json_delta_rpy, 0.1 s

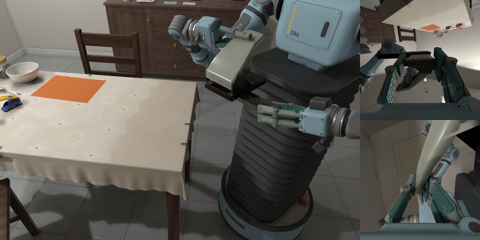R 360 -42 403, -27 96 6, -29 -3 -96, 13. L 409 119 276, 14 -95 -29, 99 12 10, 54. Camera 925 398 666, -48 -62 -62, -80 61 1

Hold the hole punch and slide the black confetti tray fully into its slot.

{"right": {"grip": 0.00}, "left": {"position": {"x": 0.4, "y": -1.3, "z": -0.9}, "grip": 0.41}}
